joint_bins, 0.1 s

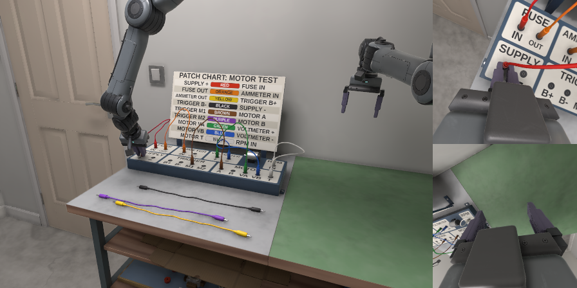R joints -2 4 -31 108 13 -103 18, 369 -78 1122, 1 2 -100, 1 -100 -2, 94. L joints -28 57 -75 50 49 -4 111, 12 654 928, 52 26 -81, 43 -90 -2, 11. Torso joints 771. Base. Camera -732 -156 1353, 80 49 -34, 52 -85 1

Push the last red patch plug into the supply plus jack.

128 128 128 128 128 128 128 255 128 128 128 128 128 128 128 58 128 128 128 128
